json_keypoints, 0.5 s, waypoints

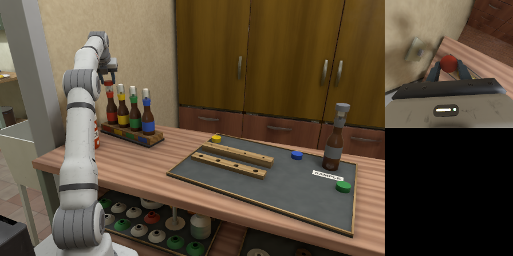R 670 372 1390, 42 27 -87, 52 -85 -1, 42. Base. Camera -334 -500 1662, 85 37 -38, 39 -92 -1
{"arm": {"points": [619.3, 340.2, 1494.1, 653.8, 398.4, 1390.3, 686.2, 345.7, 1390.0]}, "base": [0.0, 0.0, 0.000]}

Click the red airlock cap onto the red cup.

{"arm": {"points": [618.9, 340.3, 1495.1, 647.9, 406.9, 1391.1, 690.8, 337.2, 1390.6]}, "base": [-0.1, 0.0, 0.000]}
